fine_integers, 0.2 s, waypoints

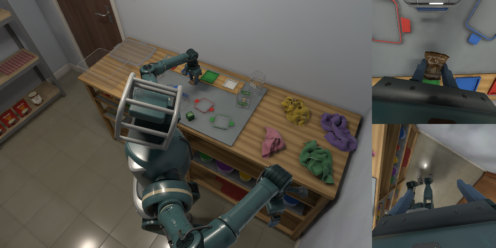R 384 -289 368, 0 0 -100, 0 -100 0, 110. L 251 686 90, 0 1 -100, -57 82 0, 37. Base. Camera 151 -598 1254, 0 63 -78, 99 -11 -9
38409,-28872,36816,-31415,1,2,11000,25064,68564,8960,-9353,29949,82,3676,0,0,0

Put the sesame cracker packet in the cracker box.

38410,-28867,36816,-31414,-1,0,11000,23818,67004,11055,-6777,30681,43,3663,-1,22,2
